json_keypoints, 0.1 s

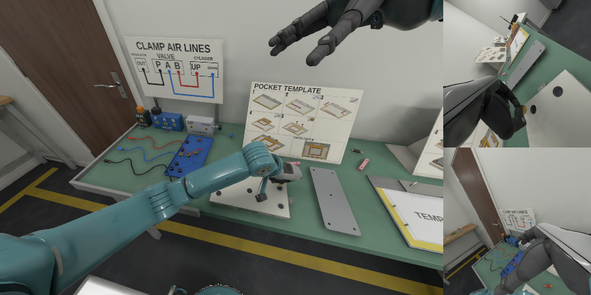R 442 -29 446, -31 77 -55, 93 36 -3, 96, tips 15 -12 123, 21 106 124, 4 106 125. L 497 -124 45, 34 -3 -94, -26 96 -12, 0, tips 17 -37 107, 19 -52 108, 6 -44 66. Base. Head 13 43. Camera 159 18 491, 71 16 -69, 22 -98 0
{"right": {"points": [479.4, -121.4, 512.0, 387.7, -49.3, 447.5, 496.1, -8.1, 443.9], "thumb": [15.0, -12.0, 123.1], "index": [21.2, 105.6, 124.3], "middle": [4.0, 106.3, 125.3]}, "left": {"points": [455.8, -120.9, 157.9, 494.5, -114.4, 44.1, 499.6, -133.6, 46.5], "thumb": [17.4, -36.9, 106.5], "index": [19.0, -52.1, 108.2], "middle": [6.4, -44.4, 65.7]}, "base": [0.0, 0.0, 0.000], "head": [0.220, 0.757]}

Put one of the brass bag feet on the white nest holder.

{"right": {"points": [479.6, -121.6, 512.0, 387.9, -49.5, 447.6, 496.3, -8.3, 443.9]}, "left": {"points": [452.2, -122.8, 149.0, 490.7, -116.1, 35.1, 495.9, -135.6, 37.5], "thumb": [18.0, -40.4, 104.7], "index": [20.0, -48.3, 106.2], "middle": [6.4, -44.2, 65.1]}, "base": [0.0, -0.1, 0.000]}
